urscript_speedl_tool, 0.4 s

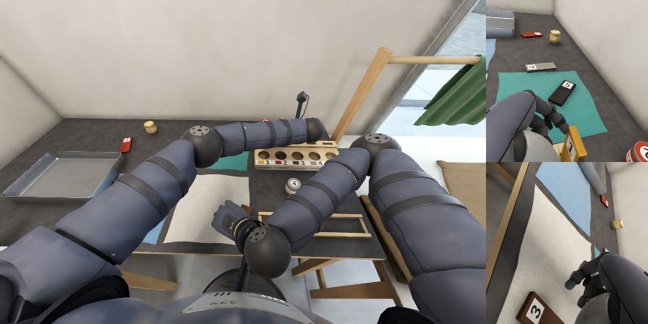R -26 470 166, 18 91 38, -90 -1 44, 38, tips 15 10 125, 16 83 126, 6 44 74, -10 40 66, -22 39 59. L 89 425 517, -1 72 70, 100 1 0, 22, tips 15 -22 124, 15 -72 125, 6 -45 63, -10 -43 56, -22 -42 51. Base. Head 5 50. Camera 1392, 0 77 64, 100 0 0

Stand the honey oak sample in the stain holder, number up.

speedl(in_tool([0.000, 0.000, 0.000, 0.00, 0.00, 0.00]), a=5) # right
rq_move(153) # right
set_thumb([0.000, 0.000, 0.000]) # right
set_index([0.000, 0.000, 0.000]) # right
set_middle([0.000, 0.000, 0.000]) # right
set_ring([0.000, 0.000, 0.000]) # right
set_little([0.000, 0.000, 0.000]) # right
speedl(in_tool([-0.009, 0.000, 0.010, 0.00, 0.00, 0.00]), a=5) # left
rq_move(236) # left
set_thumb([0.000, 0.000, 0.000]) # left
set_index([0.000, 0.000, 0.000]) # left
set_middle([0.000, 0.000, 0.000]) # left
set_ring([0.000, 0.000, 0.000]) # left
set_little([0.000, 0.000, 0.000]) # left
set_base([0.000, 0.000, 0.000])
set_head([0.00, 0.00])
